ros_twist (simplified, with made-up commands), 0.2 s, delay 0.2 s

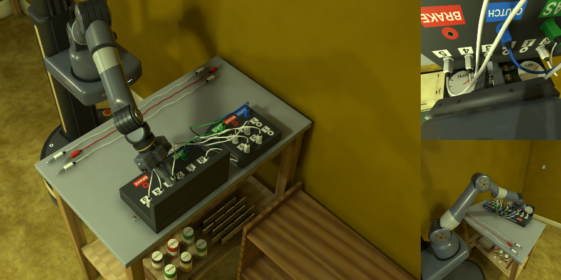R 726 -159 896, 60 16 -79, -26 96 0, 13. Base. Camera 1470 -730 2144, -47 46 -75, 68 73 2

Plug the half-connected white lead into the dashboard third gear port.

twist: {linear: {x: 0.002, y: 0.001, z: -0.045}, angular: {x: 0.00, y: 0.00, z: 0.00}}
gripper: {position: 0.000}
cmd_vel: {linear: {x: 0.000, y: 0.000}, angular: {z: 0.00}}
